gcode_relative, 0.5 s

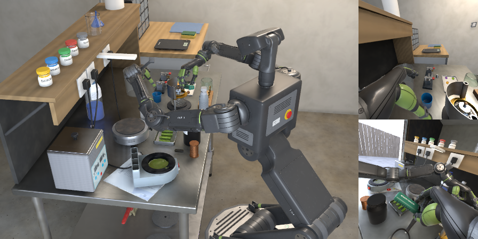R 423 47 1007, -28 41 -87, 47 85 25, 9, tips 11 35 125, 23 72 127, 5 46 105, -16 70 124, -21 38 54. L 671 78 968, -3 -61 -79, -89 37 -25, 96, tips 15 12 123, 23 -105 124, 6 -107 125, -10 -41 66, -21 -39 60. Base. Camera -800 1259 1873, 62 -58 -52, -69 -72 -2

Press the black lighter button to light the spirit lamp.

T1 G91 G1 X0.0 Y0.0 Z0.0 A0.0 B0.0 C0.0 S0.0
